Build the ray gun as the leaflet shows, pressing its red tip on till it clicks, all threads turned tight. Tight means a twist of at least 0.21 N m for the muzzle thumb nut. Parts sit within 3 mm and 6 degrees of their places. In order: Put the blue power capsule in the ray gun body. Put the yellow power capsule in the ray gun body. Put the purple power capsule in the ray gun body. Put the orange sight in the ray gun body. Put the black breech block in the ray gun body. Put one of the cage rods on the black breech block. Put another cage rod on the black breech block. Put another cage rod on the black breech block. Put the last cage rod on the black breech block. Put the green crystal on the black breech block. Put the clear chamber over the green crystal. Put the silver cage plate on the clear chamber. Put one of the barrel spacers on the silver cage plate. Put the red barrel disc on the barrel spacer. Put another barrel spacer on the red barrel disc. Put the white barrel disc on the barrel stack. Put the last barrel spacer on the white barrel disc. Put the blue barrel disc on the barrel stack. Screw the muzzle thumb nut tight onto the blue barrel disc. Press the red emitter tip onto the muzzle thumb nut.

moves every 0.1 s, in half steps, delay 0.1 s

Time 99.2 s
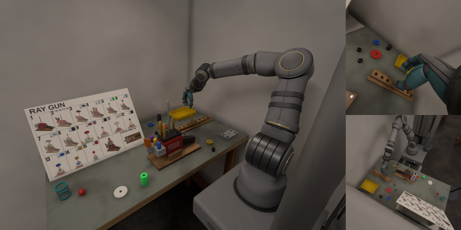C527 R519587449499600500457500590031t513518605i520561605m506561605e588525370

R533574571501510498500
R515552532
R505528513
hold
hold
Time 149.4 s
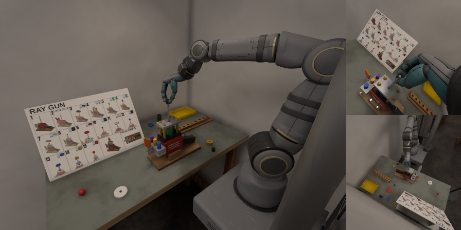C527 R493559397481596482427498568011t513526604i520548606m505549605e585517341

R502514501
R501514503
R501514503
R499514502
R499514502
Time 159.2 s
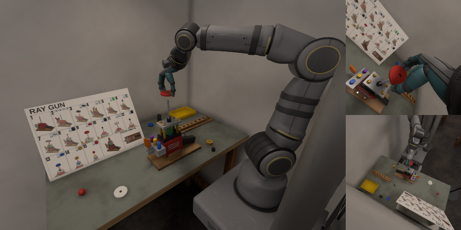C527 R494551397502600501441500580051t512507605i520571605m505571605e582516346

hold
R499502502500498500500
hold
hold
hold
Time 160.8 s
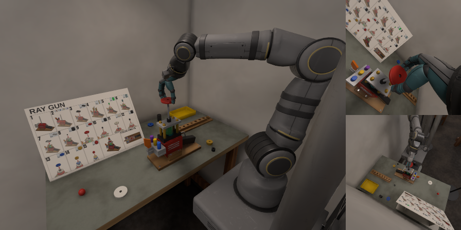C527 R494557396505600503440500580051t512507605i520571605m505571605e582516345

R499514502
R499514502
R499514502
R500514500
R502514501
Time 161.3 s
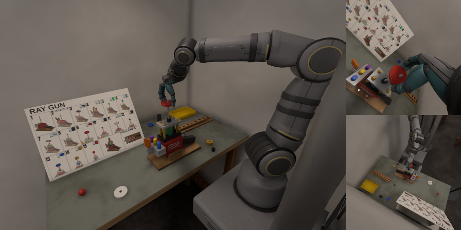C527 R494560396505600503440500580051t513507605i520571605m505571605e582516345

R502514501
R501514503
R499512502
R499510502
hold
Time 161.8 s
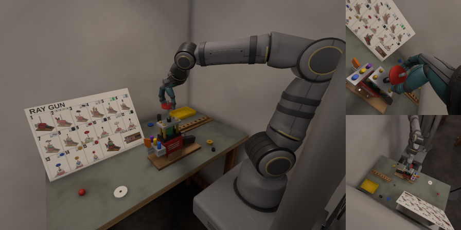C527 R494563396505600503440500580051t513507605i520571605m505571605e582516345

Rt499513499i500494500
hold
hold
R501522503
R501546503
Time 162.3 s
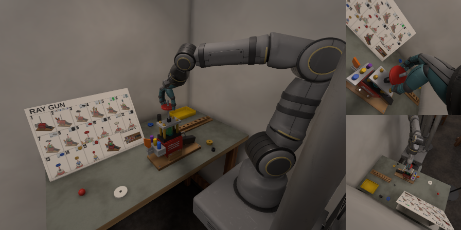C527 R494564396505600503440500580051t511507605i520571606m505571605e582516345

R501566503
R501568503
R501550503t501513499m500493498
R501528503
hold
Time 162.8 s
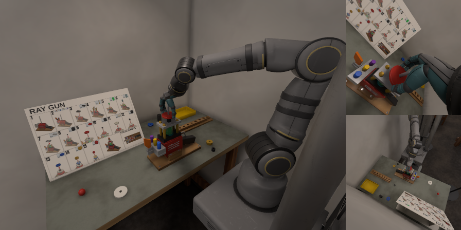C527 R494574396505600503440500580051t511507605i520571606m505571605e581516345

hold
hold
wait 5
R500500504t501507500i499497500m500497500
Rt499500500i500499500m500499500
Rt500499500i500501500m500501500
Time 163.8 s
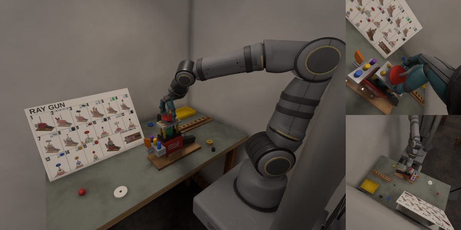C527 R494576396505600503440500580051t512507605i520571606m505571605e581516345

R499496502t499499500i500502500m500502500
R495482502t500499500i500503500m500503500
R481468505t500498500i500503500m500503500
R438464513499498502500t500496500i500505500m500505500
R397472523499494502500
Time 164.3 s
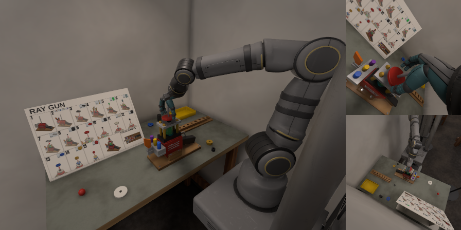C527 R493573397505600503440500580057t512504605i520574606m505574605e580516345

R367484548499488502500
R369494573499482502500
R422506606498480504500
R486518631498478506500
R546532643498478506500
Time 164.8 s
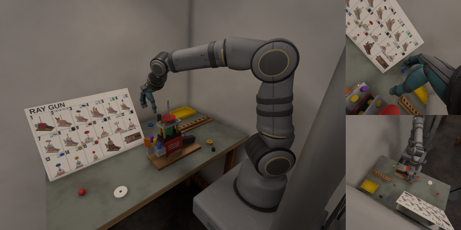C527 R471570406504600502434501575064t512501605i520578606m505577605e556516346

R578548639499480506500
R581574626499482506500
R571602608498484504500
R549628584499486502500
R529648560499490502500
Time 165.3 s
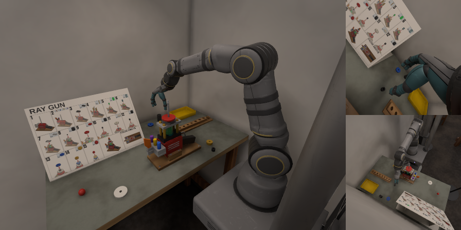C527 R482581432501600500424500565064t512501605i520578606m505577605e549519355

R516660535e461534557
R508660517
R504634506
R502600501
R502558501
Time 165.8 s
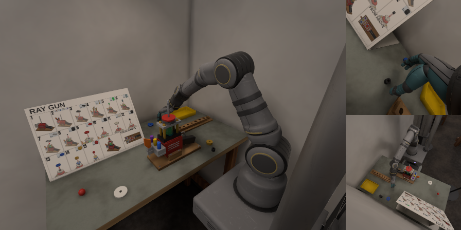C527 R486611440500600500421500562064t512501605i520578606m505577605e542525367

hold
hold
R500500500
hold
hold
hold
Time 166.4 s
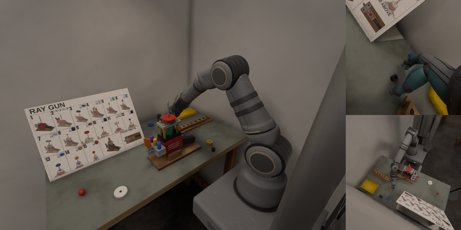C527 R486619440500600500421500562064t512501605i520578606m505577605e541527370

hold
R500498500
hold
hold
R500500500
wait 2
R500506500t500504500i500496500m500495501
R500512500
R500516500m500495501
R502516501t500504500i500496500m500495500
R502516501t500504500i500496500m500495500
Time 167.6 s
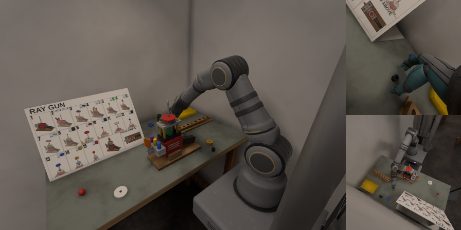C527 R486620439500600500421500562057t512504605i520574606m505573606e541528370

R502516501t500504500i500496500m500495500
R502514501t500504500i500496500m500495500
R500512500t500504500i500495500m500495500
R500510500t500504500m500494500
R500510500t500504500i500495500m500494500
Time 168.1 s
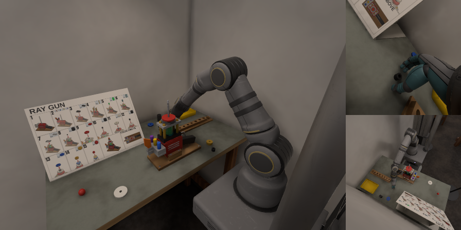C527 R486623439500600500421500562046t512509605i520568606m505566606e541529372

R502508501t500504500i500495500m500494500
R502506501t500504500i500494500m500494500
R500504500t500504500i500494500m500494500
R500504500t500505500i500494500m500494500
Rt500505500i500494500m500494500
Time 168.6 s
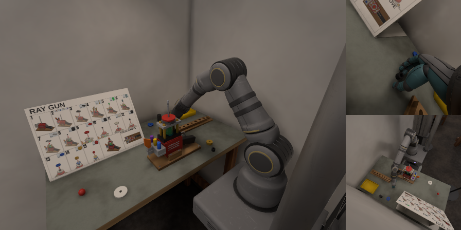C527 R486625439500600500421500562032t512515605i520561606m505557606e541529373

Rt500505500i500494500m500494500
Rt500506500i500494500m500494500
Rt500506500i500494500m500494500
Rt500506500i500494500m500494500
Rt500507500i500493500m500494500
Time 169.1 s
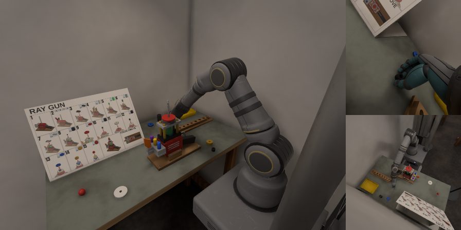C527 R486625439500600500421500562017t512521605i520552606m505548606e541529373

Rt500502499i500493499m500499499
Rt500504499m500498498
Rt501509498i499498499m500496498
Rt501513497i498497499m500494498
Rt502516496i498496498m500493497
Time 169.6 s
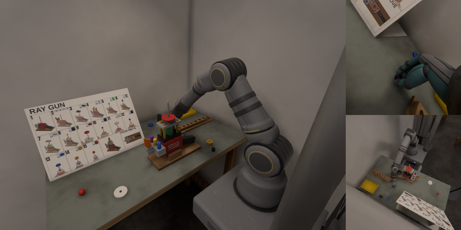C527 R486625439500600500421500562012t512522605i521546606m505546606e541529373

Ri498495498
R500498500t501514496
R500492500i499494498
R500480500
R499464502
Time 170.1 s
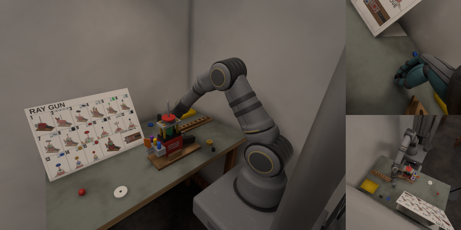C527 R486625439500600500421500562011t513523605i520547606m506546606e541529373

R499446502
R502430501
R502412501
R501392498
R502376490500498500500
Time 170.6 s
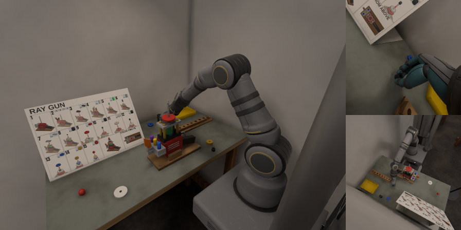C527 R486614439500600500421500562010t513524605i521547606m506546606e542526368

R505362474500496500500
R509358447500492500500
R515360419500486500500
R517366399498482499500
R520372387498480499500
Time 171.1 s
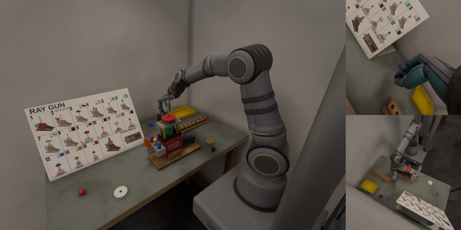C527 R487588433499600501419499559010t513524605i521547606m506546606e551519356

R520374382499480497500
R520374382499478497500
R519378384499480497500
R518386392498480499500
R515414409498484499500
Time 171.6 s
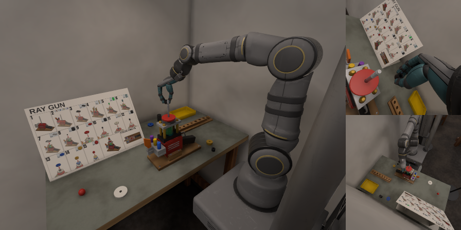C527 R491563410500600501412500547010t513524605i521547606m506546606e570515344

R510452435498488499500
R506486461498492499500
R502502481
hold
hold
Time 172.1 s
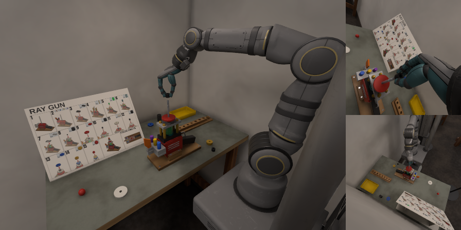C527 R493552397500600500408500540010t513524605i521547606m506546606e578516340

hold
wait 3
R500500504
hold
hold
hold
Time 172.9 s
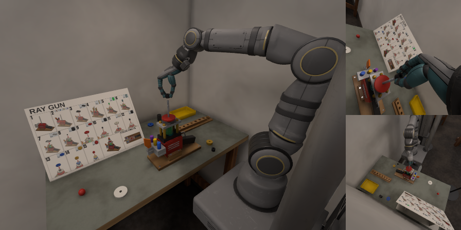C527 R493553397500600500408500539010t513524605i521547606m506546606e578516340

hold
R499502502
R501508503499500502500
R501512503498500504500
R504514502
R502514501498500504500t502513497m499492497
R501514503
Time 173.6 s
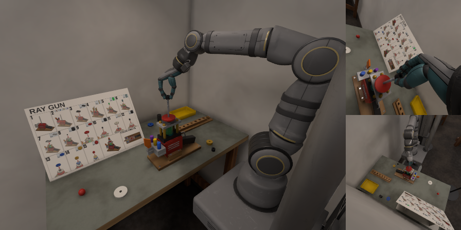C527 R493554397499600499408499539010t513524605i521547606m506546606e579516340

R499514502
R499514502
R499516502
R500516500
R502514501
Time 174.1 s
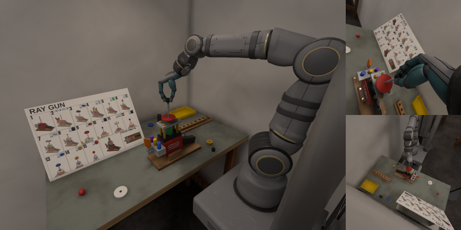C527 R493557397498600499408499540011t514523605i521547606m506545606e579516340

R500514500
R499514502
R499514502
R501514503
R502514501
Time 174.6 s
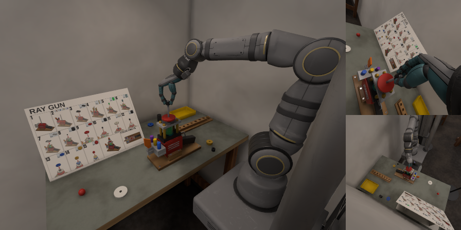C527 R493560397498600499408499539011t514523605i521547606m506545606e579516340

R502514501
R500514500
R499514502
R499510502
hold
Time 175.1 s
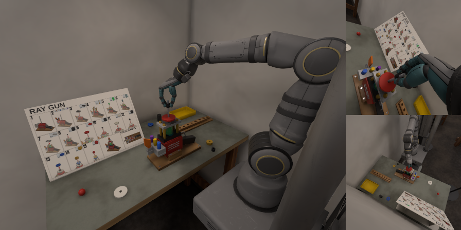C527 R493563397498600499408498539010t514523605i521547606m506545606e579516340

R499498502
Rt500514496i499495498
R500494500
hold
hold
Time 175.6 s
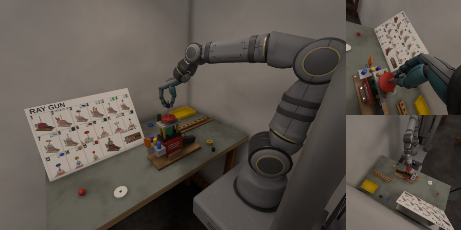C527 R493563397498600499408499540010t514523605i521547606m506546606e579516340

hold
R501498503
R500494504
R500492504
hold
hold
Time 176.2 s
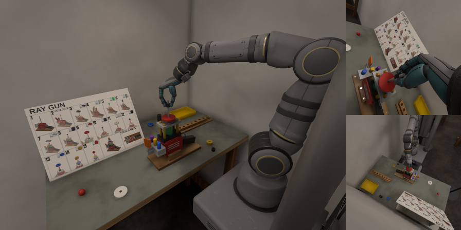C527 R493562397498600499408499539010t513523605i521547606m506546606e579516340

R499502502
R499506502
R499510502
R499510502
hold
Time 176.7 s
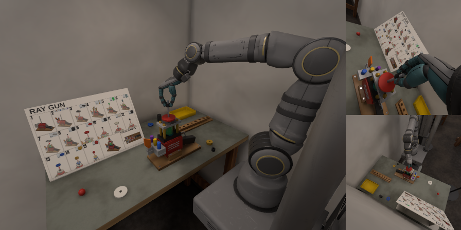C527 R493563397498600499408499539010t513523605i521547606m506546606e579516340

hold
hold
R501520503
R501540503
R502558501503500499500
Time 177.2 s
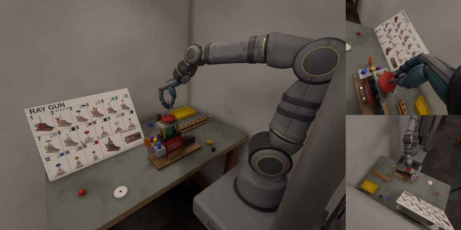C527 R493565397498600499408499540010t513523605i521547606m506545606e579516340

R502560501
R502544501
R502524501502500501500
hold
hold
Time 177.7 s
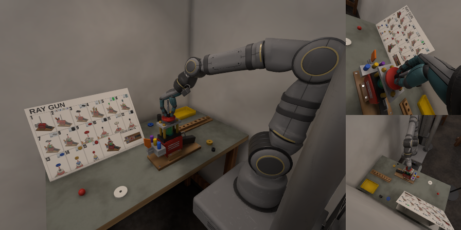C527 R493574397498600500408498540010t514524605i521547606m506546606e579516340

hold
R499500502t500510498i499496499m499494497
R499500502500498500500t500503500i500499500m500498499
Rt500499500i500501500m500501500
R499496502500500500500t500499500
R501478503t500499500i500502500m500502500
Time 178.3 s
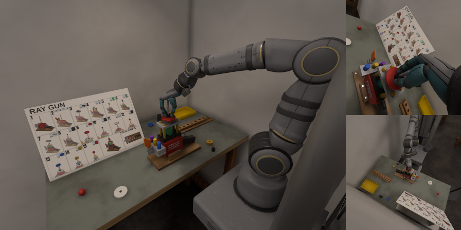C527 R493574397498600501408498539012t513522605i521548606m506546607e579516340

R501452503t500498500i500503500m500503500
R501406503t500495499i500507499m500507499
R497374497t500491499i499512500m500514499
R483378480500502500500t500487499i499516500m499518499
R465414459500506500500t499485499i499518500m499519499
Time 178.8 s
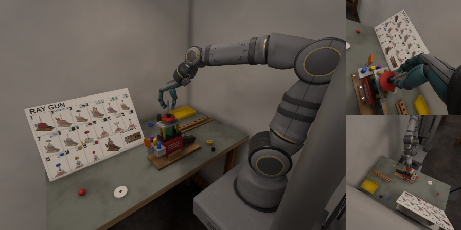C527 R493562397498600501408498539024t513517605i521554605m506553606e580516339

R444490437498510499500t499483500i499518500m499518500
R431558423501512498500t500488500i500513500m500513500
R424606413501514498500t500494500m500508500
R424626409501514498500t500501500
R424632409500514500500t500502500
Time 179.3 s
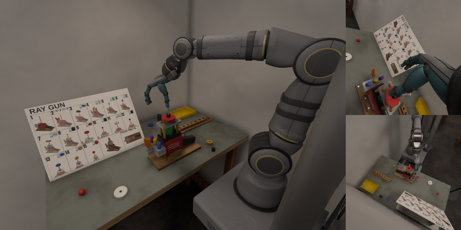C527 R483560385499600501411499545067t513498605i520577606m505577606e577516338

R422634408500512500500
R422634408500512500500
R422632408500512500500
R422632406500514500500
R422632408497514501500
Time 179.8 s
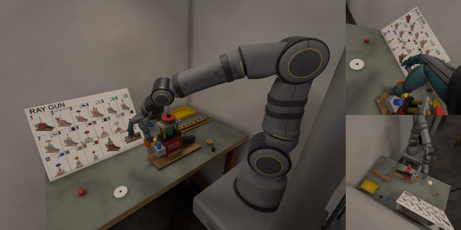C527 R467586367501600503415499553066t513500605i520578606m505579605e564515341

R424630409499514502500
R427624417499512502500e369546507
R445608435499510502500
R463586458
R484552482
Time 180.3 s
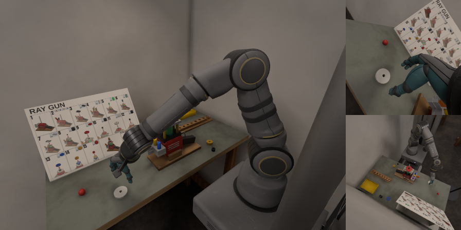C527 R452612349502600502420500560066t513500605i520578606m505579605e539521346

R493526495
hold
hold
hold
hold
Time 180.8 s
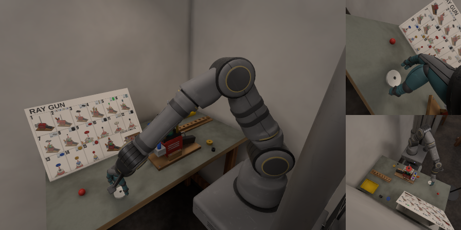C527 R450619347501600502421500561066t513500605i520578606m505579605e534524345

hold
hold
R503496503
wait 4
R500516500503502499500t500505500i500497500m500495500
R500534500
R500542500
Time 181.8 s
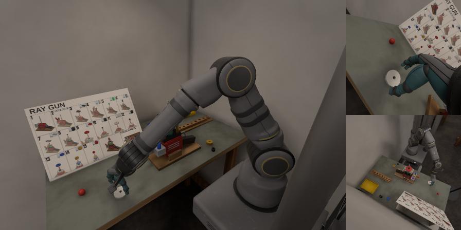C527 R450619347501600502421500561065t513501605i520578606m505578605e534524345

R499536502t500501500i500501500m500499500
R501522503t500505500i499499500m500498500
Rt500501500i500500499m500499500
Rt500502500i500501500
R502502501t500499500i500498500
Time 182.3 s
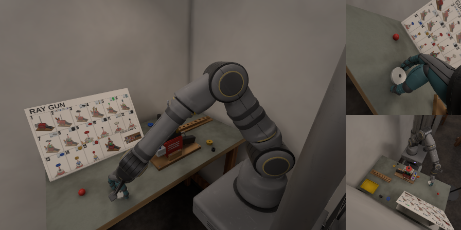C527 R450625347502600503421499562056t513505605i520575605m505573605e530527344

Ri500498500
hold
Rt500505500i500497500m500495500
Ri500495500
Rm500495500
R501502503t500505500i500495500m500495500
Rt500505500i500495500m500495500
Ri500495500m500495500
